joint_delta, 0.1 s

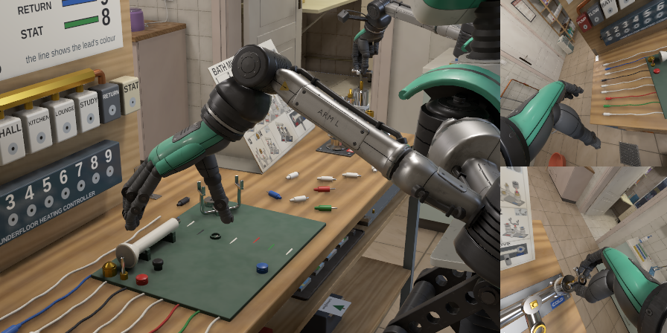R joints 95 73 -79 51 63 -67 32, 513 -721 195, -1 -1 -100, 61 -79 0, 23, tips 14 26 124, 24 64 125, 7 64 125, -10 43 56, -22 42 51. L joints 101 121 -68 130 83 -82 36, 312 493 273, 1 0 -100, -88 -47 -1, 96, tips 15 12 123, 21 -106 124, 4 -106 125, -13 -107 122, -28 -104 102. Torso joints 270. Base. Camera -152 1139 648, 46 -81 -36, -87 -49 0

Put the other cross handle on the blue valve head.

R487499503488521521473485t501511497i500496499m499494498r500500500l501500500 B500500500
